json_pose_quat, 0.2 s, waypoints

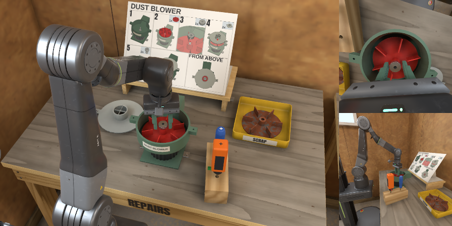R 447 -93 136, 0 0 -100, -33 95 0, 38. Base. Camera -324 -365 997, 68 22 -70, 28 -96 -3
{"arm": {"position": [0.447, -0.093, 0.136], "rotation": [0.001, -0.165, 0.986, -0.002], "gripper": 0.038}, "base": [0.000, 0.000, 0.000]}

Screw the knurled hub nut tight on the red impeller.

{"arm": {"rotation": [0.001, -0.379, 0.925, -0.001]}}
